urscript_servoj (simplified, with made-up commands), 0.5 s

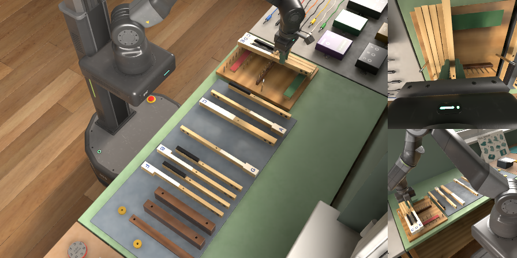R joints -43 51 75 -3 52 44, 531 337 80, 5 0 -100, 1 -100 0, 12. Torso joints 405. Base. Camera 918 -766 1258, -33 45 -83, 81 59 -1
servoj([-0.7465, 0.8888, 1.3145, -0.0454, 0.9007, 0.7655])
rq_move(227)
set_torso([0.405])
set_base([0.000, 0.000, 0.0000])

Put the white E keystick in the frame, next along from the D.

servoj([-0.7472, 0.9031, 1.3169, -0.0461, 0.8855, 0.7672])
rq_move(192)
set_base([0.000, 0.000, -0.0003])
